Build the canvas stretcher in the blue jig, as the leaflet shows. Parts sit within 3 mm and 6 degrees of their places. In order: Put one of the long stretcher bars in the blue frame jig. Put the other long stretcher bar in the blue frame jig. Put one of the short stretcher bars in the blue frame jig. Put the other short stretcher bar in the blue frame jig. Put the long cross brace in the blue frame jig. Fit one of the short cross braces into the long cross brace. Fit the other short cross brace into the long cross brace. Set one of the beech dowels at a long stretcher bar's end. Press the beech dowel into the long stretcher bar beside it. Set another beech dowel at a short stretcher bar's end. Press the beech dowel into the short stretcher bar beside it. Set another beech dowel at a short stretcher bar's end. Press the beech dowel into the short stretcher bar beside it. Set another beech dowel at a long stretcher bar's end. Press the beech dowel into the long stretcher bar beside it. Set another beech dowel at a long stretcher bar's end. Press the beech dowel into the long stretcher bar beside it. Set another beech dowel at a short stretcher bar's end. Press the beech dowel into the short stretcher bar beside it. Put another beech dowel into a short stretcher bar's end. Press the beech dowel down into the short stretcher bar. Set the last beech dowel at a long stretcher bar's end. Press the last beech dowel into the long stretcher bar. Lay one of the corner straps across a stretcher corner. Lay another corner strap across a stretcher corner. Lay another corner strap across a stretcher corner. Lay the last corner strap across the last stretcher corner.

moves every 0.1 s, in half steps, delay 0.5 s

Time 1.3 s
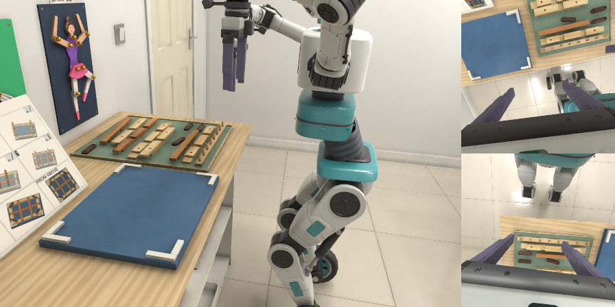C524 R509579581500600500474500403128e537522651 L506557499500600500526500597128e556499443

hold
B500500502
B500500507
B500500514
B500500522
B500500529
R500500498 L500500498 B500500536
B500500543
B500500549
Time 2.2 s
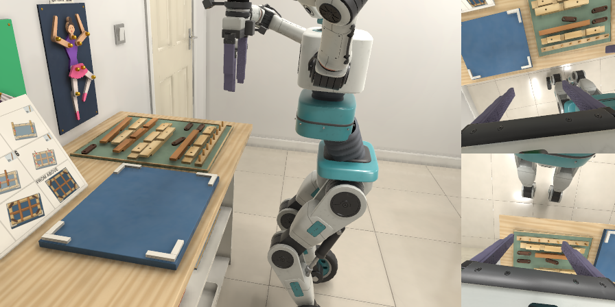C524 R509579580500600500476500403128e536522650 L507557498500600500524500597128e557499443

B500500554
L502500500 B500500559
B500500564
B500500569
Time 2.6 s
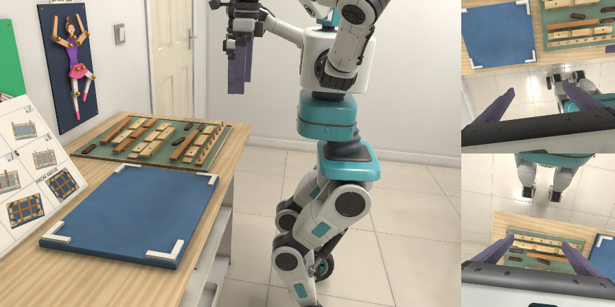C524 R507579569500600500487500401128e525522642 L514557487500600500513500599128e571499439

L500500498 B500500573
R500500498 B500500576
B500500578
B500500580
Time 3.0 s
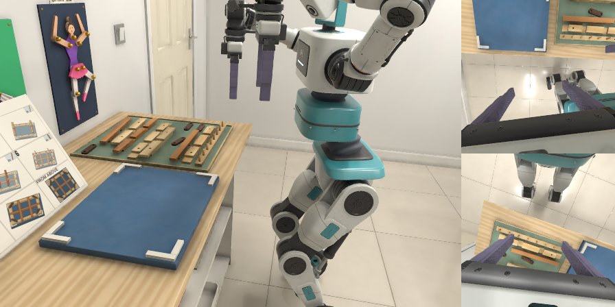C524 R506579553500600500505500400128e511522627 L528557473500600500495500600128e593499435

B500500582
B500500583
B500500583
B500500582
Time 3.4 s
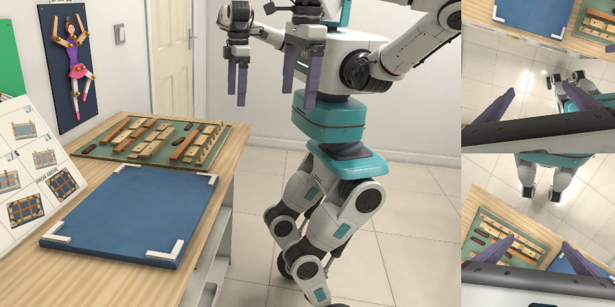C524 R509579534500600500525500403128e501522611 L547557461500600500475500597128e614500436

B500500581
B500500579
B500500577
B500500574
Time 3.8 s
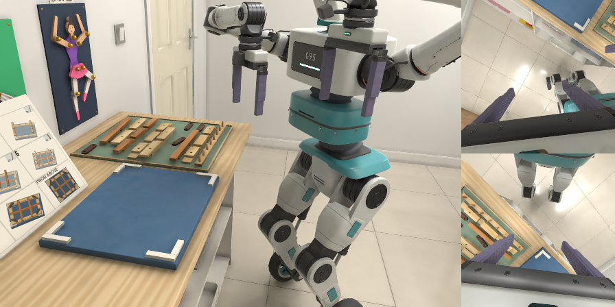C524 R518579512500600500548500412128e490522584 L573557450500600500452500588128e644500443

B500500570
B500500565
B500500560
B500500555
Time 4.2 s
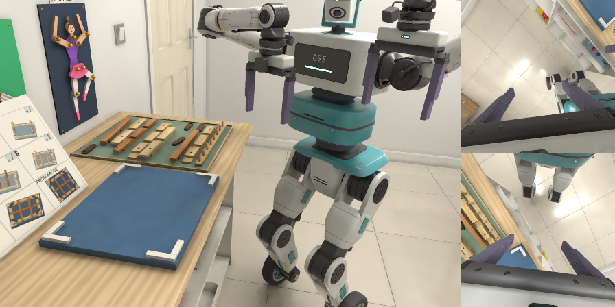C524 R532579494500600500568500427128e487522557 L600557447500600500432500573128e671500458

R498500500 B500500550
B500500544
L498500500 B500500538
B500500531
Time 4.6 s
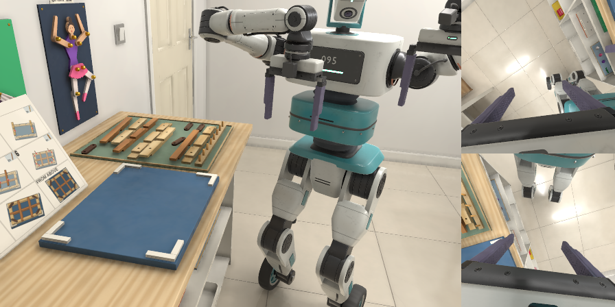C524 R547579481500600500582500443128e490522532 L623557450500600500418500557128e690500476

R500500502 B500500524
B500500517
R498500500 L498500500 B500500509
R498500500 B501500503
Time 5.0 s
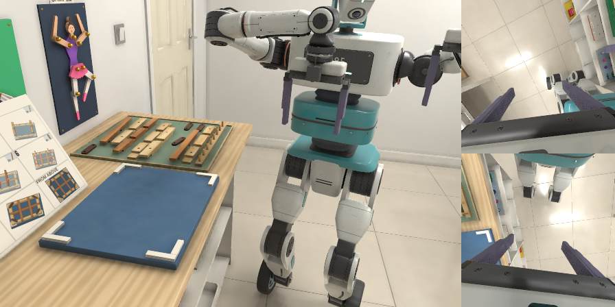C524 R559579473500600500590500457128e496522513 L640557455500600500410500543128e704499494

B507500500
B517500500
B527500500
B536500500
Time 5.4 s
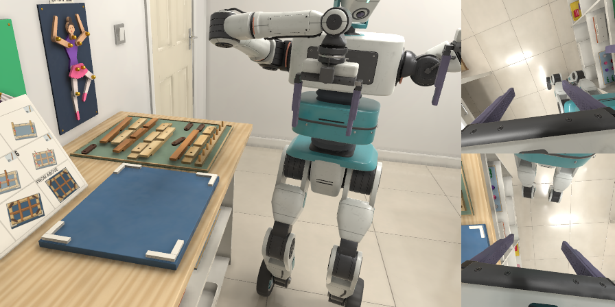C524 R564579471500600500592500462128e499522508 L645557457500600500408500538128e707499499

B544500500
B552500500
B558500500
B562500500
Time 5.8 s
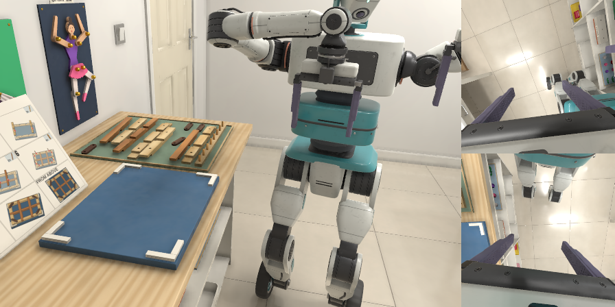C524 R562579467500600500592500462128e497522504 L643557453500600500408500538128e705499496

B565500500
B567500500
B568500500
B566500500
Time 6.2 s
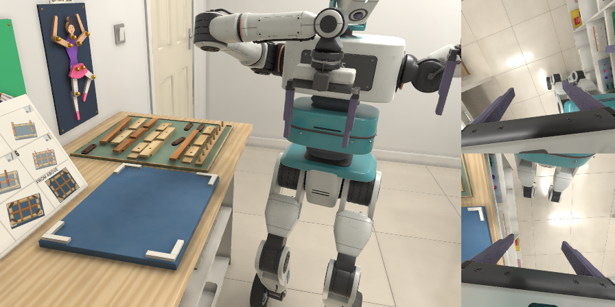C524 R553579445500600500592500462128e488522481 L634557431500600500408500538128e696499473

B564500500
B560500500
B555500500
B548500500
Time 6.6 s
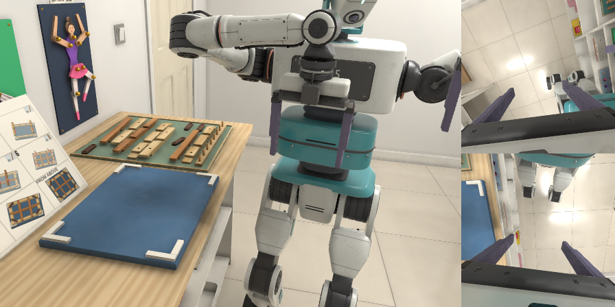C524 R543579421500600500592500462128e479522461 L624557407500600500408500538128e687499453

B541500500
B532500500
B523500500
B514500500
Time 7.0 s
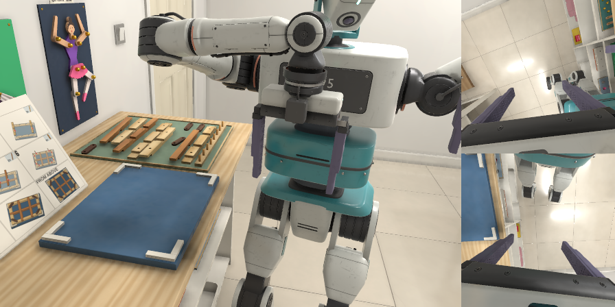C524 R531580393500600500592500462128e466522429 L612557379500600500408500538128e674499421

B505500499
B500500492
B499500480
B500500468
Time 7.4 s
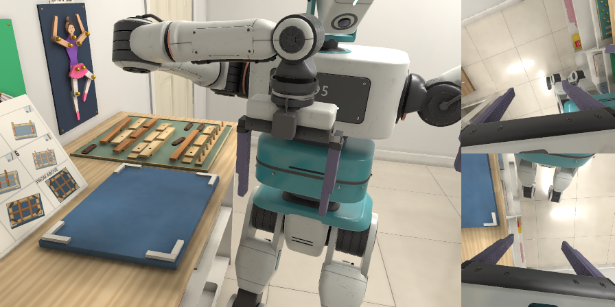C524 R526580380500600500592500462128e461522417 L607557366500600500408500538128e669499409

B500500456
R498500500 L498500500 B501500446
R498500502 B501500438
L496500499 B500500432
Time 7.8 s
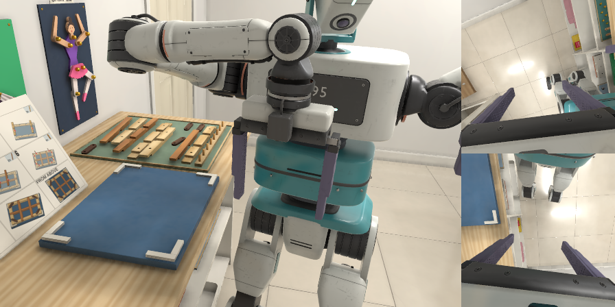C524 R523579379500600500591500459128e459522417 L604557363500600500409500541128e666499403

B500500427
B500500425
B500500425
B500500426
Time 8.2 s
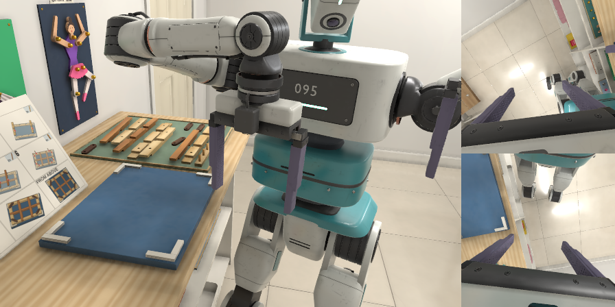C524 R510579386500600500584500445128e452522434 L587557357500600500416500555128e655499387

B500500430
B500500436
B500500444
B500500453
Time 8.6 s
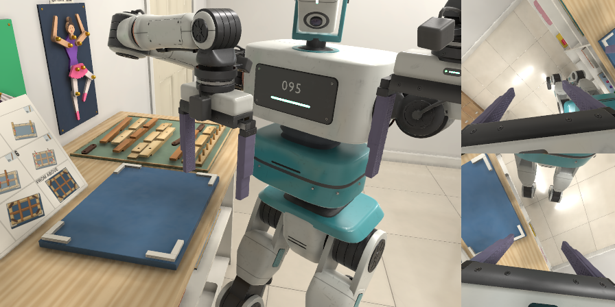C524 R495579398500600500571500430128e448522453 L565557354500600500429500570128e640499372

L502500498 B500500463
B500500475
B500500488
R502500498 L502500500
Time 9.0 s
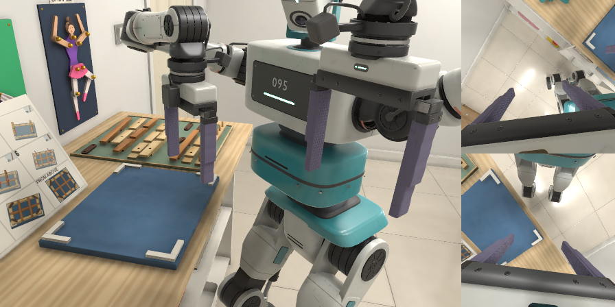C524 R482579414500600500553500415128e449522482 L540557356500600500446500584128e614499355

hold
hold
hold
R500502502500500500460
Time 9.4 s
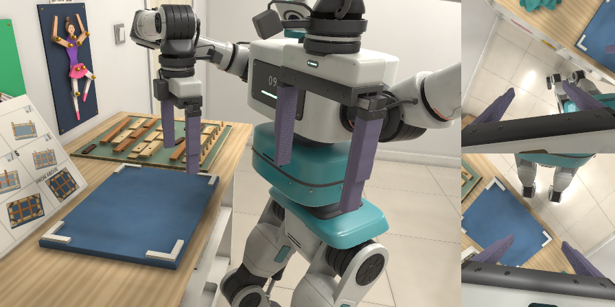C524 R478579421500600500546500411128e451522490 L531557358500600500453500589128e606499351

R498508512500504500460
R494518525500510500460
R491528541500518500500
R487534555500528500460
R483538564500534500460
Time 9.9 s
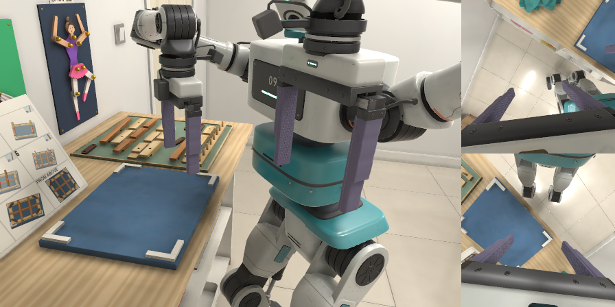C524 R478580421500600500546500411128e451522490 L531557358500600500453500589128e606499351

R483540568500536500461
R482540570500536498500
R482538570500536498500
R480536572502536500500e502512573
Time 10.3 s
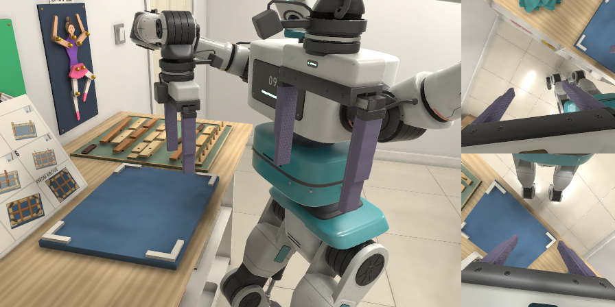C524 R477584428500600500537500407085e448525499 L531557358500600500453500589128e606499351

R480534572502536500500
R480534572502536500500
R480532574500536500500
R482530574500536500500
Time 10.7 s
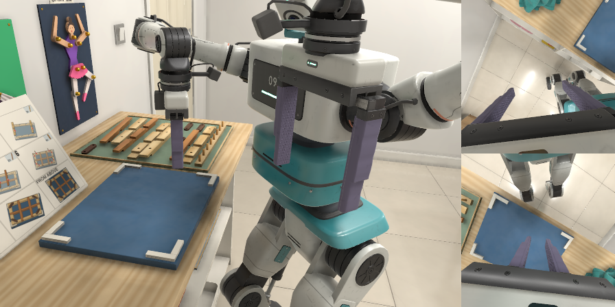C524 R473592441500600499514499401039e446528511 L531557358500600500453500589128e606499351

R482528574502536500500
R481526576502534500500
R481524576502534500500
R483522578500536500500
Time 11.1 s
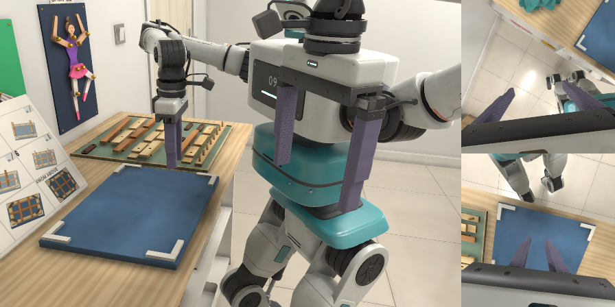C524 R469600456500600500486500401039e447532529 L531557358500600500453500589128e606499351

R485518579500536500500
R487516579502536500500
R489516581502536500500
R492512582502536500500
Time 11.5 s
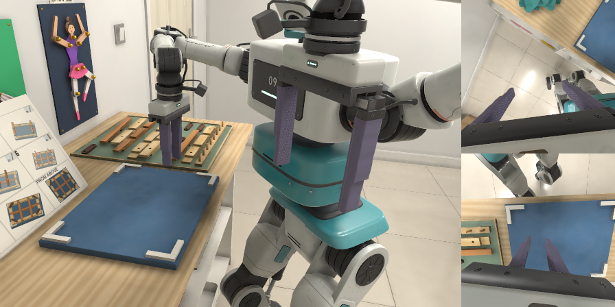C524 R464607475500600500457500410039e456539552 L531557358500600500453500589128e606499351

R496510583502536500500
R499508581500536500500
R501504581500536500500
R505502582502536500500e591524537
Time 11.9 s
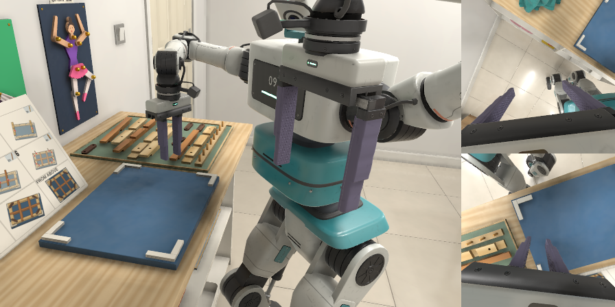C524 R461611492500600500433500425039e470544570 L531557358500600500453500589128e606499351

R511502581502536500500
R515500580502536500500
R521500581502536498500
R525500579502536498500
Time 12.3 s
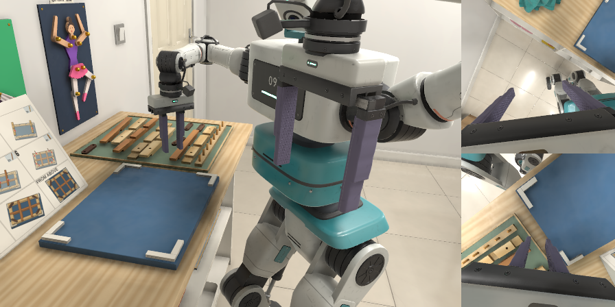C524 R460613508500600499417500444039e484547580 L531557358500600500453500589128e606499351

R528500578500536500500e597520502
R532500576500536500500e598514496
R535500573502536500500e596490494
R536502565502532500500
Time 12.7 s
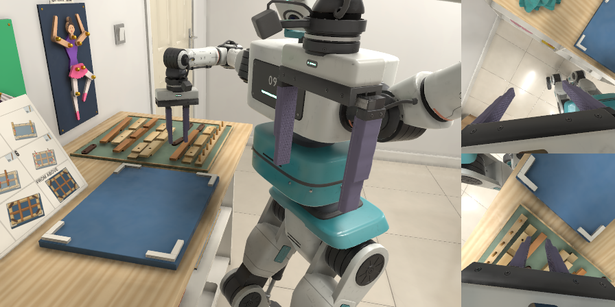C524 R462613526500600499405499469039e506553588 L531557358500600500453500589128e606499351

R534504554502528500500
R526508539502522500500
R516512525500516498500
R508510512500508498500
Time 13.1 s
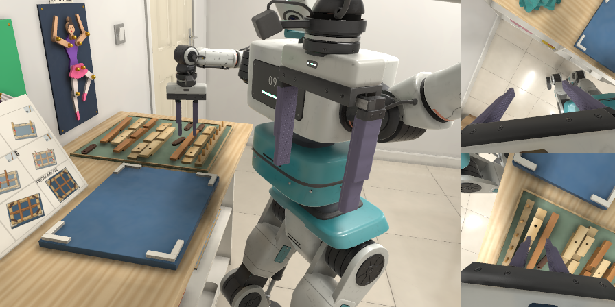C524 R468613543500600499400500496039e528556589 L531557358500600500454500589128e606499351

hold
hold
hold
hold
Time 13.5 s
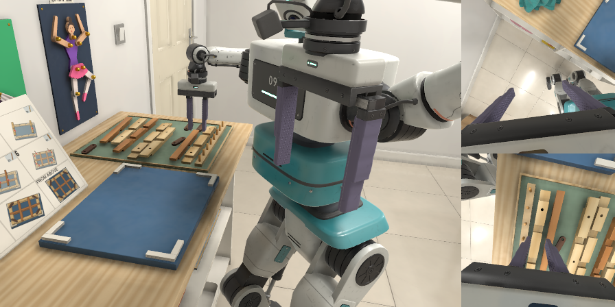C524 R475614555499600500402499518039e544554586 L532557358500600500453500589128e606499351

R498512498
R497526495500498500500
R497530495e498510500
R498530498
R498534500
